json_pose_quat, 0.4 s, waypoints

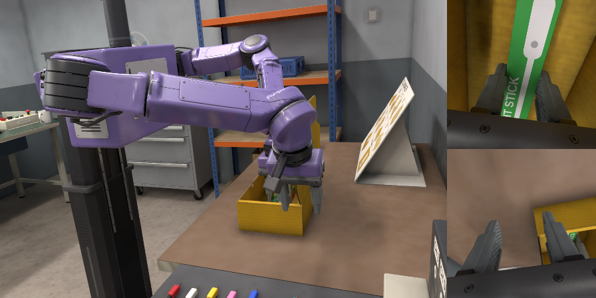R 585 -214 128, 0 37 -93, -100 0 0, 52. L 482 0 35, 0 0 -100, 100 2 0, 37. Base. Camera 729 -882 443, -39 88 -27, 92 38 -9
{"right": {"position": [0.585, -0.214, 0.128], "rotation": [0.135, -0.694, 0.694, 0.134], "gripper": 0.052}, "left": {"position": [0.482, 0.000, 0.035], "rotation": [0.002, 0.701, 0.713, -0.002], "gripper": 0.037}, "base": [0.000, 0.000, 0.000]}

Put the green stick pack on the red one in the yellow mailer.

{"right": {"position": [0.585, -0.214, 0.129]}, "left": {"gripper": 0.052}}
